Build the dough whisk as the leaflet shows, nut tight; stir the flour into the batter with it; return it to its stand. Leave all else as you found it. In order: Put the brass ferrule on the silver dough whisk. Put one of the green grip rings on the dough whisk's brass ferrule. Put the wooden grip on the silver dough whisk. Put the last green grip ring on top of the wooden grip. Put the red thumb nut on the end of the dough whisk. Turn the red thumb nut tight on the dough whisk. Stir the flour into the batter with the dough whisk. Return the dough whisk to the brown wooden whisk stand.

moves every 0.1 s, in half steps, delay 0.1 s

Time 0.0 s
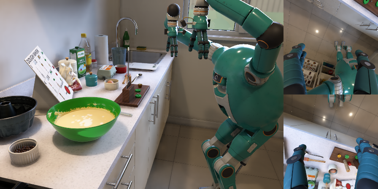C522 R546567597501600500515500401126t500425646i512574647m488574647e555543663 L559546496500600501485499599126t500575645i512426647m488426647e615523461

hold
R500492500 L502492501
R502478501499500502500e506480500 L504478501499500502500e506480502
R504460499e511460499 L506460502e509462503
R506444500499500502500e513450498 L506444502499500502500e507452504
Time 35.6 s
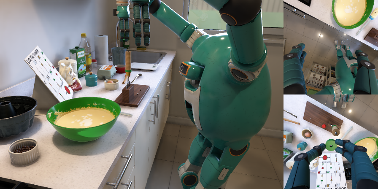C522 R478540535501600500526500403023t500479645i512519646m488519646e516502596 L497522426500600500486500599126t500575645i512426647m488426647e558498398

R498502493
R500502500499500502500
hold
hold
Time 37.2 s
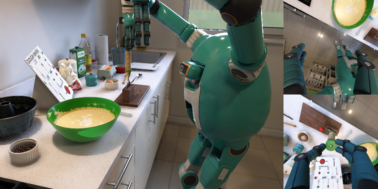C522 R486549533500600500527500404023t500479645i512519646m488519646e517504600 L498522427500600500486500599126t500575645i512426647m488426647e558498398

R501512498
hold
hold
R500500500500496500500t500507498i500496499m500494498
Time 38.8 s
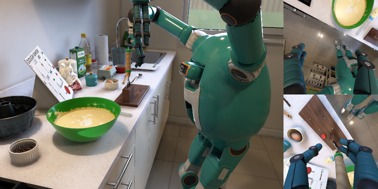C522 R492576547500600500570500428045t500468646i512530646m488531646e521515615 L497522427500600500486500599126t500575645i512426647m488426647e558498397

R456610536502426501500e489550513
R463598528502434501500e489540507
R470584515499444502500e487536500
R485560493499456502500
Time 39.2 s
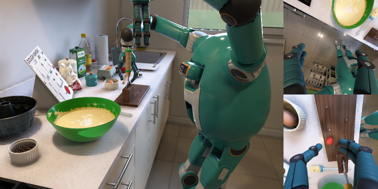C522 R483599554501600500596499472045t500468646i512530646m488531646e518526619 L497522427500600500486500599126t500575645i512426647m488426647e558498397

R499538477502468501500
R503518480502482501500
hold
hold
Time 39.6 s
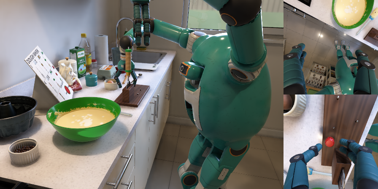C522 R482606551500600501600500492045t500468646i512530646m488531646e514531616 L498522426500600500486500599126t500575645i512426647m488426647e558498397

hold
R498514499t500509500i500492500m500492500
R494530498t500513500i500489500m500488500
R494536500i500489500m500488500
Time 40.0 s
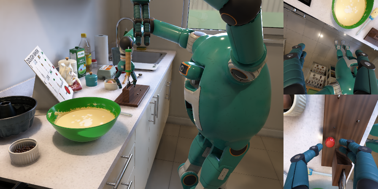C522 R482608551500600500600500492038t500473646i512527646m488528647e514531616 L498522427500600500486500599126t500575645i512426647m488426647e558498398

R496530501t500503499i500498500m500498500
R500518500t500507498i500495499m500495499
R502508501t500512496i500492498m500491498
R500502500t500513495i500490497m500489497
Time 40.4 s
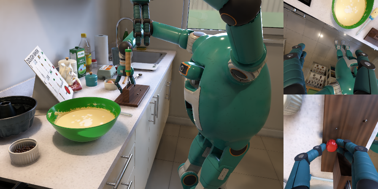C522 R481613551500600500600500492022t500481645i512520646m488520646e513534615 L498522427500600500486500599126t500575645i512426647m488426647e558498398

Rt500512496i500490497
hold
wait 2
R500498500
R499480504
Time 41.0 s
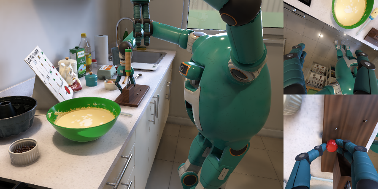C522 R481613551500600500600500492020t500482645i512519646m488520646e513535615 L498522427500600500486500599126t500575645i512426647m488426647e558498397

R497456508
R499430508t500510496m500491497
R504412506500496500500i500491497e520458509
R508396501500482500500i500492498e520452505
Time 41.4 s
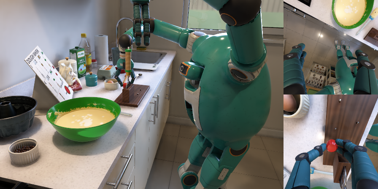C522 R481602552500600500600500492020t500482645i512519646m488520646e515531617 L498522427500600500486500599126t500575645i512426647m488426647e558498398

R511384493500466500500e515454499
R513382487501458498500e511458493
R514376484501458498500e507458485
R517374480500458500500e506456481
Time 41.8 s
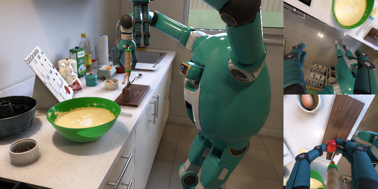C522 R483576551500600500598500518021t500482645i512520646m488520646e518521617 L497522427500600500486500599126t500575645i512426647m488426647e558498397

R518380479501458498500e501458473
R520382467501458498500
R521390450500458500500
R522416429502460501500
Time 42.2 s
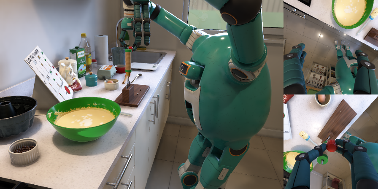C522 R488550544500600500588500548021t500482645i512520646m488520646e519511611 L498522427500600500486500599126t500575645i512426647m488426647e558498398

R520442416502462501500e477466425
R515472425500472500500
R512492447500482500500
R505500474500490500500t500509497
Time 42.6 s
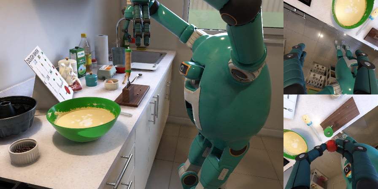C522 R491539528500600500573500568021t500482645i512520646m488519646e514505596 L498522426500600500486500599126t500575645i512426647m488426647e558498398

hold
hold
hold
R487508513
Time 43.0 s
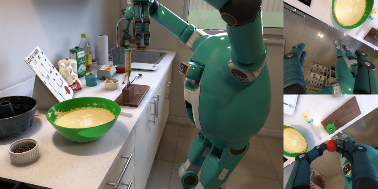C522 R492539527500600500571500570021t500482645i512519646m488519646e513505593 L498522427500600500486500599126t500575645i512426647m488426647e558498398

R475514525
R469514530t500509497m500492497
R472514526
R484516516
